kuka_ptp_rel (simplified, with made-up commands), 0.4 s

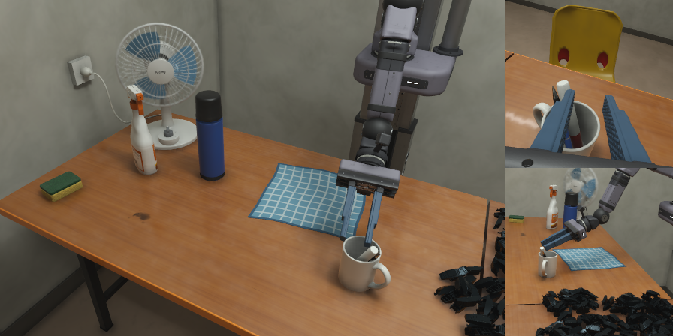R joints -9 62 94 0 -40 -2, 729 110 130, 89 15 -44, 18 -98 4, 38. Torso joints 842. Camera 1369 213 707, -73 -40 -56, -48 88 1

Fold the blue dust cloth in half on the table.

PTP_REL {A1 0.11, A2 -5.55, A3 5.79, A4 -0.09, A5 0.00, A6 -0.05}
